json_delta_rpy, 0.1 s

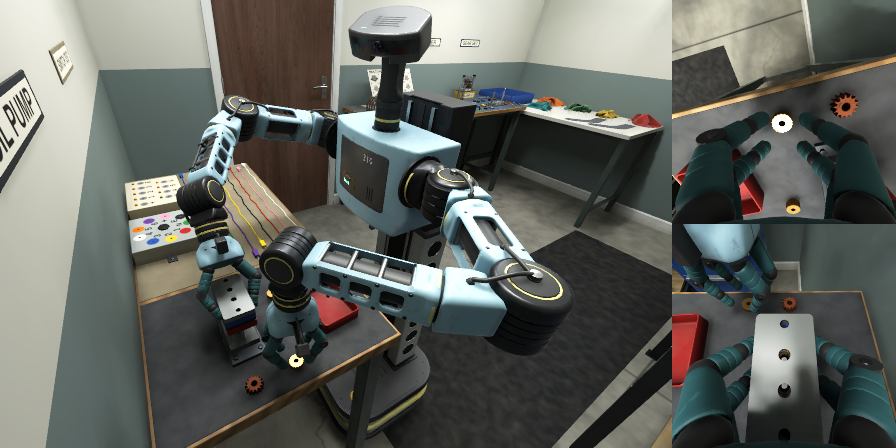R 507 144 84, -1 65 -76, 100 1 0, 48, tips 18 -31 130, 19 33 131, -19 32 131, -19 -32 131. L 438 262 44, 0 0 -100, 97 -25 0, 30, tips 18 23 131, 19 -23 131, -19 -23 131, -19 23 131. Base. Camera 570 584 546, -45 -71 -54, -86 51 5

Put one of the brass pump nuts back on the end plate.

{"right": {"position": {"x": -0.9, "y": -0.3, "z": -4.3}, "grip": 0.29}}
